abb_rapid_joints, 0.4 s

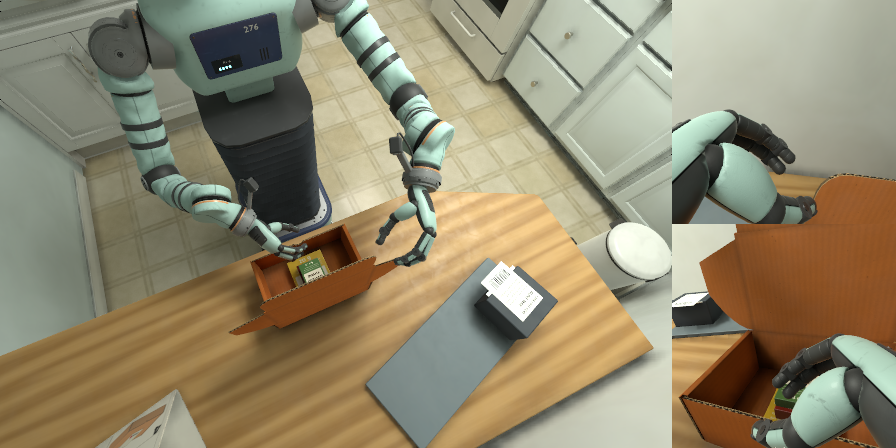R joints 31 17 -16 110 60 -79 76, 517 -27 950, 0 77 -64, 100 0 0, 32, tips 13 17 104, 18 62 105, 3 62 105. L joints 57 31 -11 90 65 -65 85, 666 104 1140, 28 -85 -44, -96 -26 -12, 33, tips 13 -17 104, 18 -62 105, 4 -62 105. Torso joints 251. Base. Camera 791 -49 1662, -36 15 -92, 38 93 0
T_ROB_R: MoveAbsJ [30.9,16.6,-16.1,110.0,59.7,-78.8,76.4], vmax, fine, tool0;
T_ROB_R: g_MoveTo 32.1;
T_ROB_R: Set_thumb [12.6,16.9,104.4];
T_ROB_R: Set_index [17.7,61.6,105.1];
T_ROB_R: Set_middle [3.4,61.6,105.1];
T_ROB_L: MoveAbsJ [57.0,31.0,-11.3,89.6,65.4,-64.7,84.8], vmax, fine, tool0;
T_ROB_L: g_MoveTo 32.6;
T_ROB_L: Set_thumb [12.7,-16.7,104.3];
T_ROB_L: Set_index [17.8,-61.9,105.0];
T_ROB_L: Set_middle [3.7,-61.7,105.2];
Set_torso [250.9];
Set_base [0.0,0.0,0.0];

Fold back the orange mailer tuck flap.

T_ROB_R: MoveAbsJ [30.8,16.4,-16.4,109.8,59.2,-78.4,76.2], vmax, fine, tool0;
T_ROB_R: g_MoveTo 29.5;
T_ROB_R: Set_thumb [12.6,19.9,104.4];
T_ROB_R: Set_index [17.7,59.7,105.1];
T_ROB_R: Set_middle [3.4,59.1,105.1];
T_ROB_L: MoveAbsJ [57.1,30.4,-11.6,89.7,64.5,-64.6,85.3], vmax, fine, tool0;
T_ROB_L: g_MoveTo 30.3;
T_ROB_L: Set_thumb [12.7,-19.1,104.3];
T_ROB_L: Set_index [17.8,-60.0,105.0];
T_ROB_L: Set_middle [3.7,-59.3,105.3];
